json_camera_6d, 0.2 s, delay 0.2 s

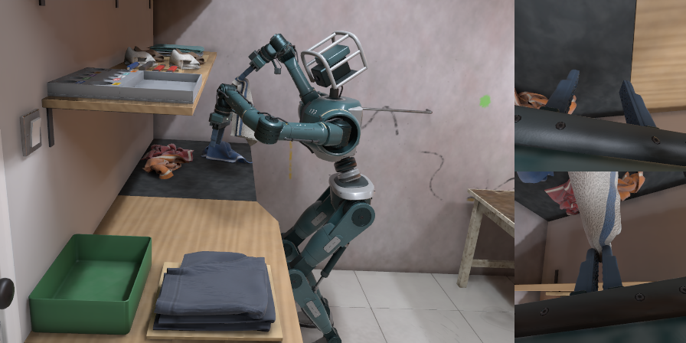R -60 -406 2075, -71 56 42, -18 43 -88, 7. L -167 -116 1965, -24 93 29, -28 22 -93, 55. Base. Camera 1516, 6 -95 -31
{"right": {"position": [-0.060, -0.406, 2.075], "rotation": [0.678, 0.706, 0.203, -0.185, 0.431, -0.883], "gripper": 0.007}, "left": {"position": [-0.167, -0.116, 1.965], "rotation": [0.929, 0.303, -0.211, -0.284, 0.219, -0.934], "gripper": 0.055}, "base": [0.000, 0.000, 0.000]}

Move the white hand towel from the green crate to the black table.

{"right": {"position": [-0.058, -0.406, 2.076], "rotation": [0.677, 0.685, 0.270, -0.091, 0.441, -0.893], "gripper": 0.006}, "left": {"position": [-0.154, -0.117, 1.953], "rotation": [0.887, 0.368, -0.278, -0.385, 0.259, -0.886], "gripper": 0.055}, "base": [0.000, 0.000, 0.000]}
